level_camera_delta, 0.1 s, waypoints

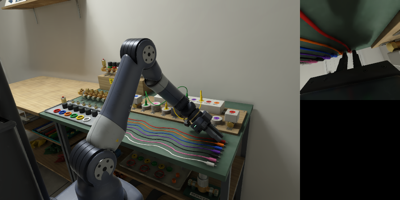R 259 477 715, 67 60 -43, 55 -1 84, 18. Base. Camera 1362, -3 37 93, 100 8 0

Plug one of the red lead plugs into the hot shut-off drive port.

R503506499500501501500 B500500500
